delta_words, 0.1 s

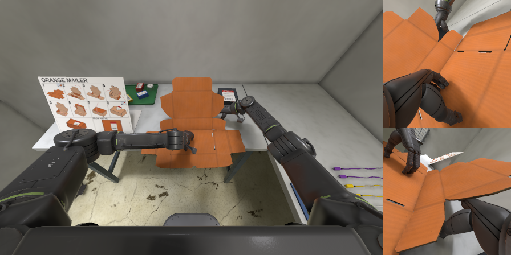R 148 567 519, -26 96 11, -89 -28 36, 81, tips 16 24 104, 24 126 74, 4 129 85, -15 121 82, -33 105 70. L -15 585 352, 0 100 1, -37 1 -93, 61, tips 13 -2 104, 17 -76 105, 4 -76 105, -11 -76 102, -23 -77 91. Base. Head 0 52. Camera 1449, 0 78 62, 100 0 0

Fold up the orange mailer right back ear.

R left 1 up 1 away 1 ccw 1t500500500i499496506m499500501r500500500l500500500 L left 1 down 12 near 2 tipnear 1 close 4t502497501i500500500m501498501r500499500l500500499 B500500500
